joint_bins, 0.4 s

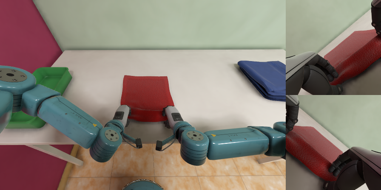R joints 59 41 -93 137 -10 -92 94, 424 -105 821, 33 9 -94, 94 0 33, 23, tips 15 29 124, 21 66 125, 4 67 125. L joints 92 23 -124 132 7 -96 126, 430 68 820, 32 -8 -94, -95 0 -32, 18, tips 16 -32 123, 21 -64 125, 4 -66 124. Torso joints 242. Base. Head 0 50. Camera 172 0 1292, 64 0 -77, 0 -100 0

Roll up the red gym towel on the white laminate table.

126 127 114 124 96 128 135 19 129 138 126 128 123 127 128 125 127 121 122 118 124 102 112 133 42 127 132 130 128 127 129 128 129 128 128 128 128 128 128 128
